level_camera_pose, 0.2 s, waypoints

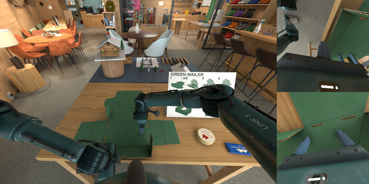R 18 574 385, 1 100 0, 1 0 -100, 91. L -97 541 177, 18 95 27, -7 -26 96, 0. Base. Head -1 39. Camera 589, 0 63 78, 100 0 0
R504644346501600500501500400091 L476635294518595527493474596000 B500500500 E500500

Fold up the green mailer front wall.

R505633347501600501502500400090 L488637293518595526493475597000
